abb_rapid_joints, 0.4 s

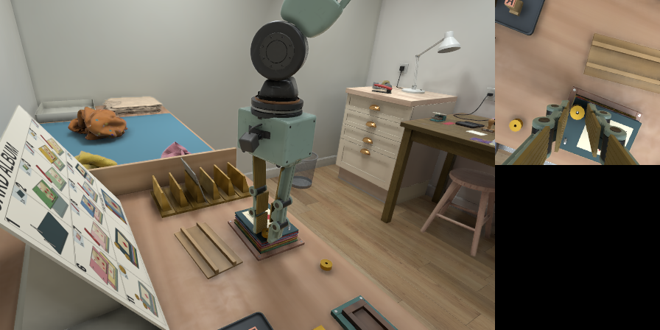R joints 43 51 94 0 35 123, 642 -579 866, 0 0 -100, 23 -97 0, 30. Torso joints 158. Base. Camera 927 -168 1218, -45 -80 -40, -88 48 3
MoveAbsJ [43.3,50.9,93.6,-0.4,35.4,123.4], vmax, fine, tool0;
g_MoveTo 29.8;
Set_torso [157.8];
Set_base [0.0,0.0,0.0];

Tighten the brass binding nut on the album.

MoveAbsJ [43.4,50.9,93.8,-0.2,35.2,84.9], vmax, fine, tool0;
g_MoveTo 29.9;
